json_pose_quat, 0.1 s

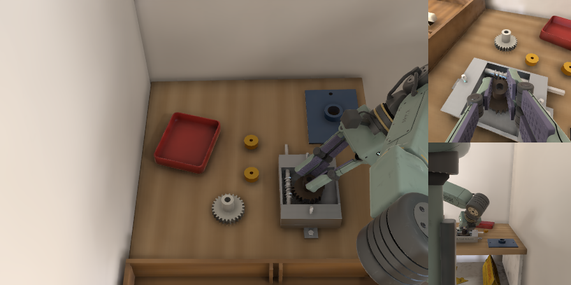R 594 -152 57, 75 25 -60, 32 -95 0, 20. Camera 691 514 992, 7 -62 -78, -100 -3 -6
{"arm": {"position": [0.594, -0.152, 0.057], "rotation": [0.072, -0.884, -0.144, -0.439], "gripper": 0.020}}

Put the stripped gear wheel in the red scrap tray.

{"arm": {"rotation": [0.072, -0.884, -0.144, -0.438], "gripper": 0.000}}
